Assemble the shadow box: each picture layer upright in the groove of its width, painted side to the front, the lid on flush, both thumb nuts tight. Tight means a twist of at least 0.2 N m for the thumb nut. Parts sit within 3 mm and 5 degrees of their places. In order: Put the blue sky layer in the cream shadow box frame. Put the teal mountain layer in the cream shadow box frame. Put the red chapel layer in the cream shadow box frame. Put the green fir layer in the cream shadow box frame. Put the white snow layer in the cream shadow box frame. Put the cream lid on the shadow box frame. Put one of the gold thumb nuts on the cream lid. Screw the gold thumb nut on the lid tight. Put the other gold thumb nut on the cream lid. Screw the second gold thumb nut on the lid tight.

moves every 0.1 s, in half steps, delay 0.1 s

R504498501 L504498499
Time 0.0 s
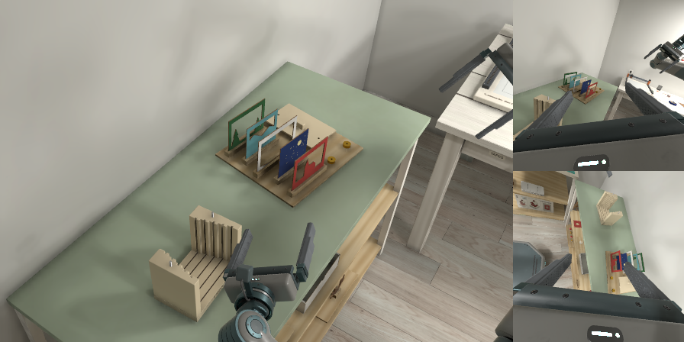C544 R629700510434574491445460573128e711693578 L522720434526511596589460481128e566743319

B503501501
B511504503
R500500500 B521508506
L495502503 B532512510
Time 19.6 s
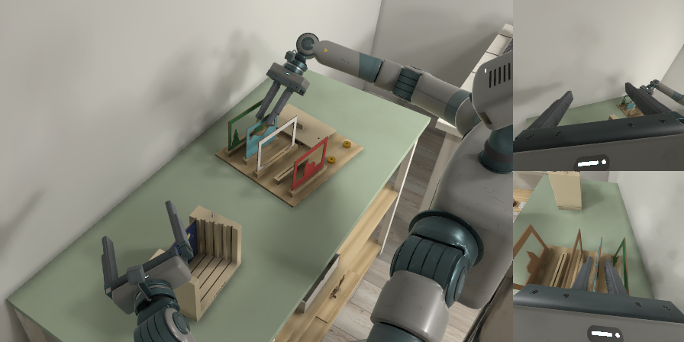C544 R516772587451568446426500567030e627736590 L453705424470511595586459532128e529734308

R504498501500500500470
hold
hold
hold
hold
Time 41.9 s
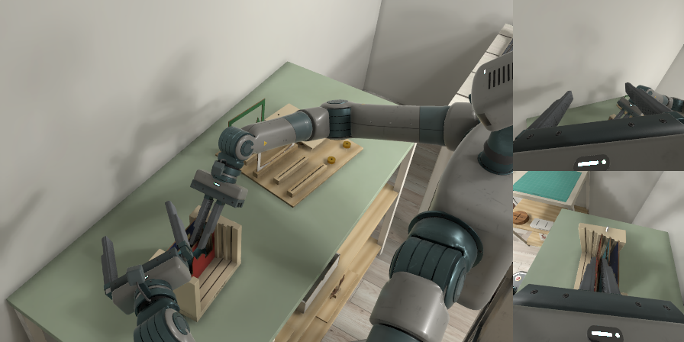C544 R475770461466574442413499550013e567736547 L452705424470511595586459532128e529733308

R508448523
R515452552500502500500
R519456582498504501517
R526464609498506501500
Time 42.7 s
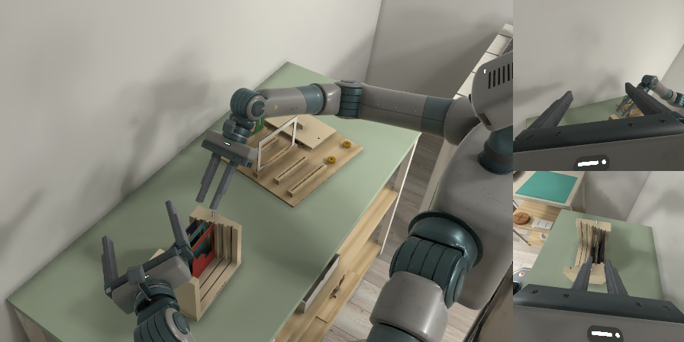C544 R481755488463573443415499553030e580730566 L453705424471511595586459532128e529733308

R532492631498506501500
R532494631498506501500
R532496631498506501500
R530496631498506501500
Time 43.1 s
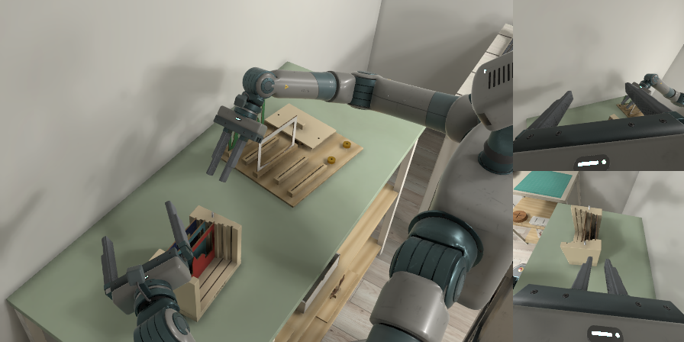C544 R485754508460572443417499556030e589730574 L452705424470511595586459532128e529733308

R530498631498506501500
R531498629498506501500
R533498629498506501500
R533496629498506501500
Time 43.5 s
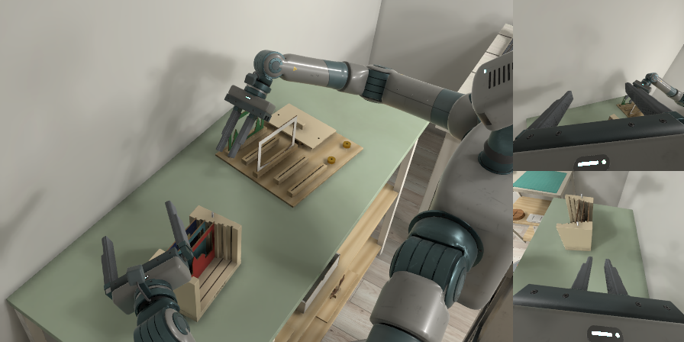C544 R490754531458571443419499559030e600729582 L452705424470511595586459532128e529734308

R532496631498506501500
R530498631498506501500
R530500631498506501500
R530500631499506502500
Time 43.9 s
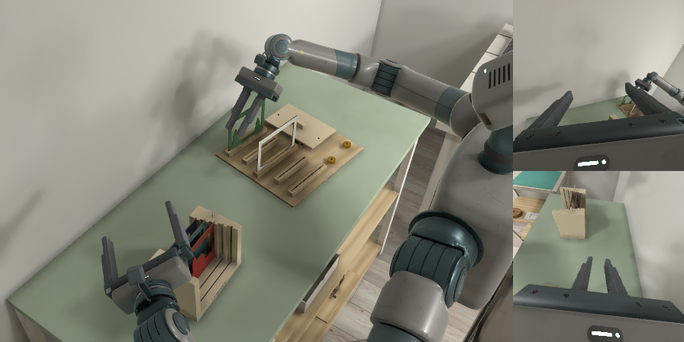C544 R496754556455569443422500562030e610727587 L453705424470511595586459532128e529734308

R533502629499506502500
R533504629499506502500
R530508623498506501500
R527512613498506501500
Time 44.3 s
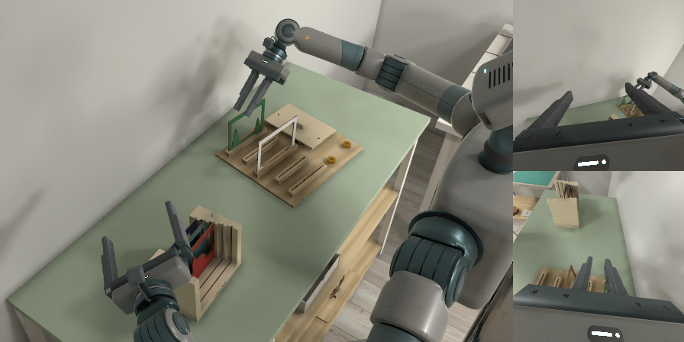C544 R501755579452568444424500565030e612725589 L453705424470511595586459532128e529734308

R523516596
R519518574500504500500
R513522549
R509526527
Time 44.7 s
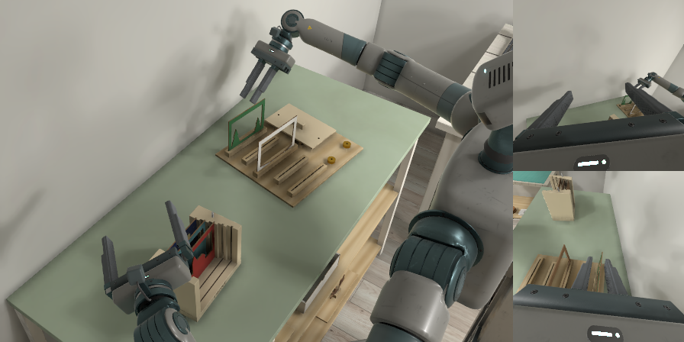C544 R504758595450567444425500567030e610722589 L452705424470511595586459532128e529734308

R505528512502502501500
R503522503
R504514501
hold
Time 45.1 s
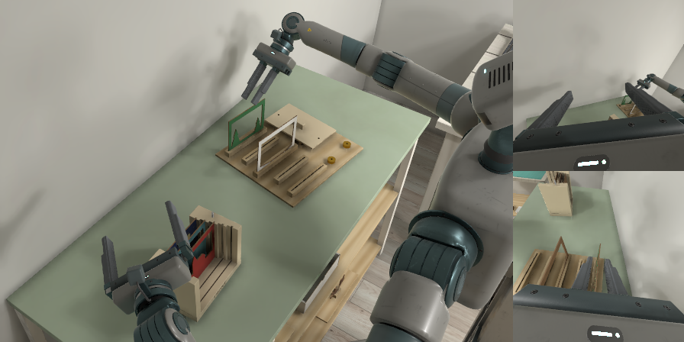C544 R505762598450567445426500567030e610724588 L452705424470511595586459532128e529734308

hold
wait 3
R501498498
hold
hold
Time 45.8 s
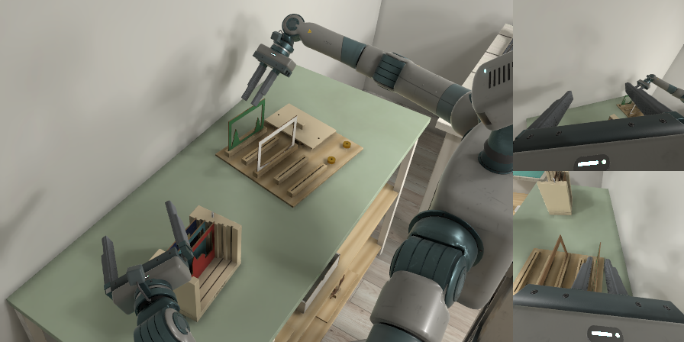C544 R505763598450567445426500568030e610724588 L453705424470511595586459532128e529734308

hold
hold
R501516498
R499534498
R499544498
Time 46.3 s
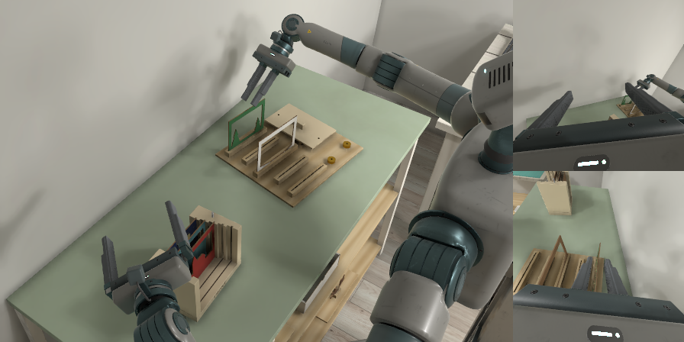C544 R505763598450567445426500567030e610724588 L453705424470511595586459532128e529734308

R500540500
R502532499
R502524499
hold
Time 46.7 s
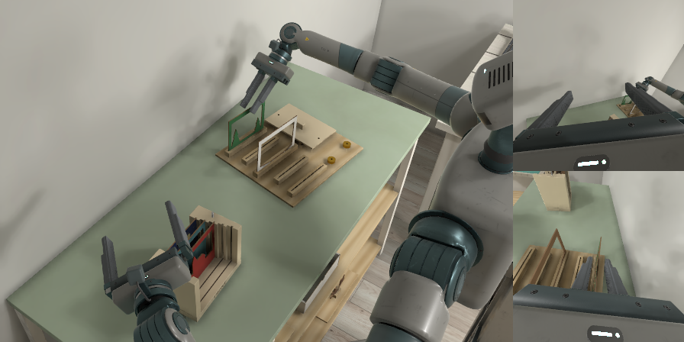C544 R504771597450567445426500567030e609727587 L452705424470511595586459532128e529734308

hold
hold
R502498499500498500470
hold
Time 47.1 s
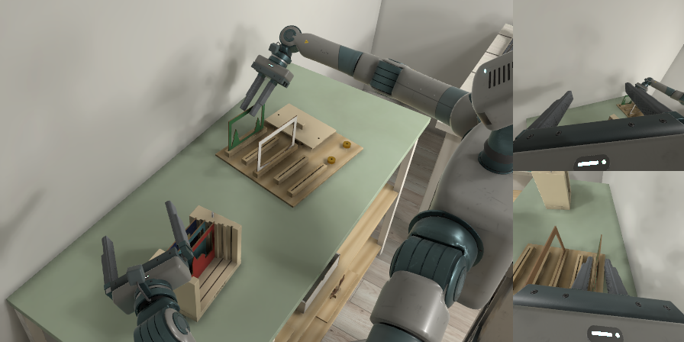C544 R504773597450567445426500567030e609728586 L453705424470511595586459532128e529734308

hold
hold
hold
hold
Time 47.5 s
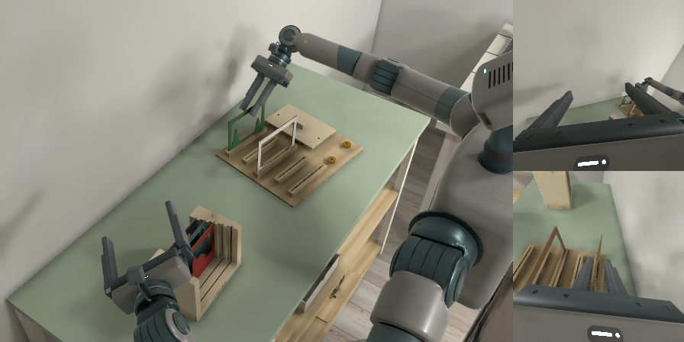C544 R504773597450567445426500567018e608728586 L452705424470511595586459532128e529734308

hold
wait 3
R504478499
R503456497
R502438486
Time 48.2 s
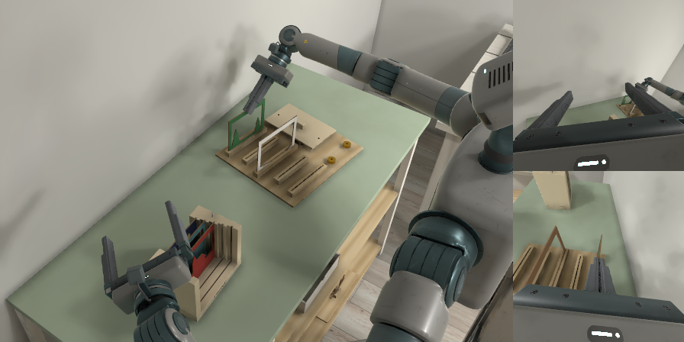C544 R504772597450567445426500567002e608728586 L452705424470511595586459532128e529734308

R498434468
R492434438500498500500
R488432409499496502500
R483434387498494501500
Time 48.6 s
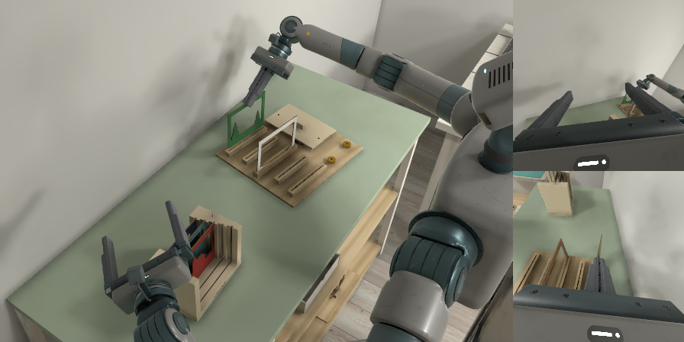C544 R503761593450567445426500567002e611725588 L453705424471511595586459532128e529734308

R482440379498494501500
R481446374498494499500
R481450372500494500500
R481452372499492502500
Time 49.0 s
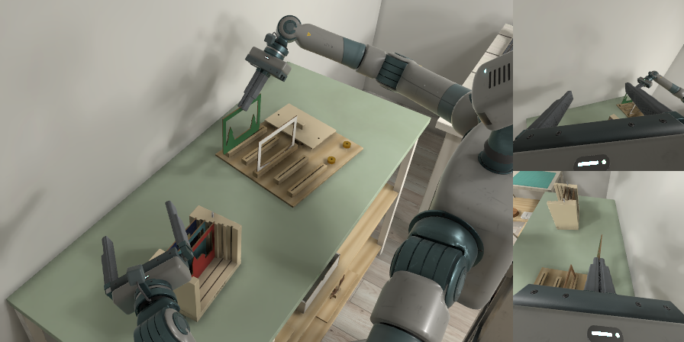C544 R500751572452567444424500565002e612725589 L453705424471511595586459532128e529734308

R482454370
R482456370498492501500
R482458370
R482458370498494499500
